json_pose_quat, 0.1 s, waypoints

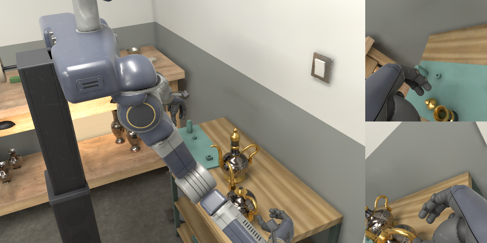R 427 -270 142, 2 97 -26, 100 -3 -1, 30, tips 15 24 125, 24 69 126, 6 69 125, -10 40 66, -22 39 60. L 384 320 212, 1 -2 -100, -75 -66 0, 56, tips 15 -11 124, 24 -82 126, 6 -82 126, -10 -40 66, -22 -39 59. Base. Camera -113 -956 969, 33 81 -49, 91 -40 -6
{"right": {"position": [0.427, -0.270, 0.142], "rotation": [0.426, -0.570, -0.552, -0.434], "gripper": 0.030, "thumb": [0.015, 0.024, 0.125], "index": [0.024, 0.069, 0.126], "middle": [0.006, 0.069, 0.125], "ring": [-0.010, 0.040, 0.066], "little": [-0.022, 0.039, 0.060]}, "left": {"position": [0.384, 0.320, 0.212], "rotation": [0.005, 0.911, -0.412, 0.009], "gripper": 0.056, "thumb": [0.015, -0.011, 0.124], "index": [0.024, -0.082, 0.126], "middle": [0.006, -0.082, 0.126], "ring": [-0.010, -0.040, 0.066], "little": [-0.022, -0.039, 0.059]}, "base": [0.000, 0.000, 0.000]}

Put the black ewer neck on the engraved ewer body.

{"right": {"position": [0.426, -0.270, 0.142], "rotation": [0.423, -0.572, -0.555, -0.430], "thumb": [0.015, 0.025, 0.125], "index": [0.024, 0.069, 0.125], "little": [-0.021, 0.039, 0.060]}, "left": {"position": [0.385, 0.343, 0.204], "rotation": [0.007, 0.906, -0.422, 0.012], "gripper": 0.055, "thumb": [0.015, -0.012, 0.124], "middle": [0.006, -0.082, 0.125], "ring": [-0.010, -0.040, 0.065], "little": [-0.021, -0.040, 0.059]}, "base": [-0.001, 0.001, 0.000]}
